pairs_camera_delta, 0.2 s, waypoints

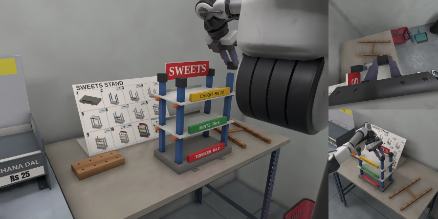R 247 -176 836, 49 65 58, 57 26 -78, 29. Base. Camera 457, 1 -95 -31

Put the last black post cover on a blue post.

position x=+0 y=+2 z=+1 rotation rx=+0.0 ry=+0.0 rz=+0.1 grip=-9 | base forward=+0 left=+0 turn_left=+0.0
